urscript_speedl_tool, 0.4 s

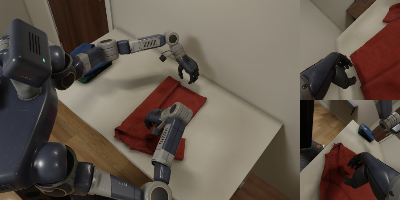R 21 995 660, 0 100 0, -72 0 70, 37, tips 15 21 124, 21 73 126, 4 73 125, -13 73 122, -27 75 109. L 189 1010 982, 4 100 5, -79 0 62, 36, tips 15 -22 124, 21 -72 126, 4 -72 125, -12 -73 122, -28 -75 110. Base. Camera 1897, 0 77 64, 100 0 0

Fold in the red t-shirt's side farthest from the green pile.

speedl(in_tool([-0.019, -0.129, 0.010, -0.01, 0.00, 0.14]), a=5) # right
rq_move(150) # right
set_thumb([0.000, -0.003, 0.000]) # right
set_index([0.000, 0.000, 0.000]) # right
set_middle([0.000, 0.002, 0.000]) # right
set_ring([0.000, 0.002, 0.000]) # right
set_little([0.000, 0.002, 0.000]) # right
speedl(in_tool([0.010, -0.131, 0.006, -0.01, -0.10, -0.02]), a=5) # left
rq_move(165) # left
set_thumb([0.000, 0.002, 0.000]) # left
set_index([0.000, 0.001, 0.000]) # left
set_middle([0.000, 0.003, 0.000]) # left
set_ring([0.000, 0.003, 0.000]) # left
set_little([0.000, 0.003, 0.000]) # left
set_base([0.000, 0.000, 0.000])
